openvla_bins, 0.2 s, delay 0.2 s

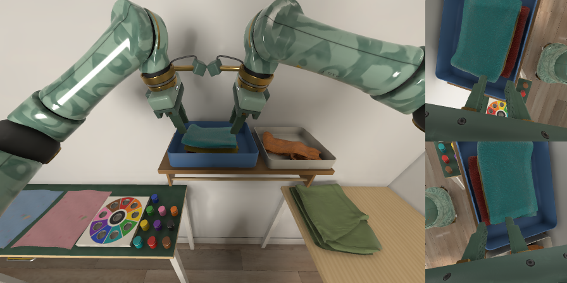R 60 -47 394, -19 62 76, 1 -77 63, 31. L -83 -48 397, 19 63 75, 0 76 -64, 31. Base. Head 0 34. Camera 1488, 0 -82 -57

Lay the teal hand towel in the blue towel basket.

133 124 121 139 131 127 91 123 123 120 141 125 130 90 128 128 128 128 128
